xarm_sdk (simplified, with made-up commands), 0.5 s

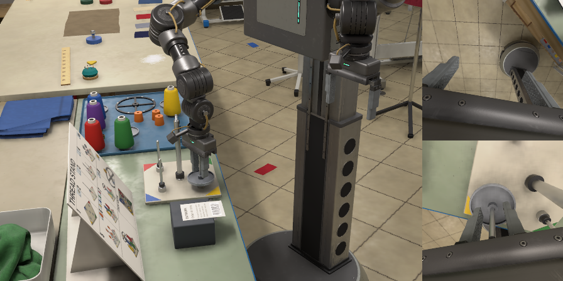R 475 21 73, 1 0 -100, 2 -100 0, 36. L 367 478 411, 0 0 -100, 0 -100 0, 110. Base. Camera 1359 1268 984, -53 -71 -47, -79 61 -3
right.set_servo_cartesian([475.4, 20.8, 72.8, 179.9, -0.4, 1.3])
right.set_gripper_position(275)
left.set_servo_cartesian([367.1, 478.2, 411.5, 180.0, 0.0, 0.0])
left.set_gripper_position(850)
base.move(0.0, 0.0, 0.0)

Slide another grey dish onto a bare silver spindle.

right.set_servo_cartesian([464.5, 9.0, 169.1, 180.0, -0.3, 1.3])
left.set_servo_cartesian([366.8, 477.8, 411.7, 180.0, 0.0, 0.0])
